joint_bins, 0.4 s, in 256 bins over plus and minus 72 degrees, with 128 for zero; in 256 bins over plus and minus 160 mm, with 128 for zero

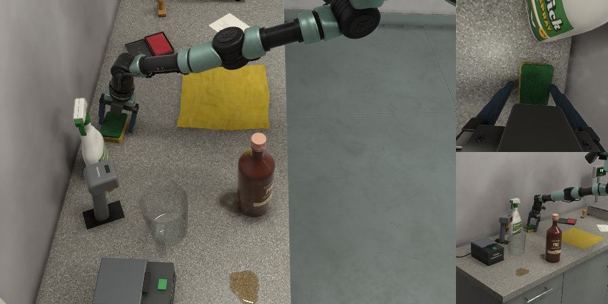R joints 53 73 98 22 93 57 84, 334 -568 27, 11 -23 -97, 30 -92 25, 80. Torso joints 744. Camera 1073 179 1217, -54 -27 -80, -45 89 0

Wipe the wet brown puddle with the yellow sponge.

126 129 129 132 127 142 127 254 128
